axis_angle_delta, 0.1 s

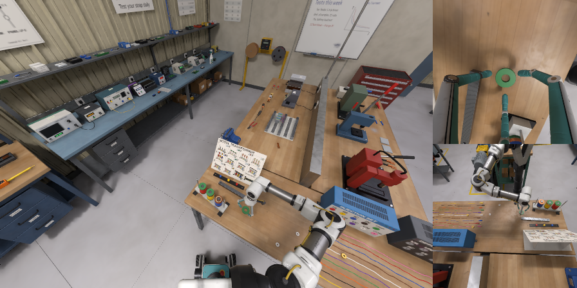R 433 -236 39, 0 0 -100, -65 76 0, 70, tips 0 -41 199, 36 21 200, -36 21 200. Base. Camera 56 -11 1137, 68 -1 -73, -2 -100 0

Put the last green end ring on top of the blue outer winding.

position: 0.0 0.0 -1.3; gripper: 7.0; thumb: 0.0 0.0 0.0; index: 0.0 0.0 0.0; middle: 0.0 0.0 0.0
base: 0.0 0.0 0.0
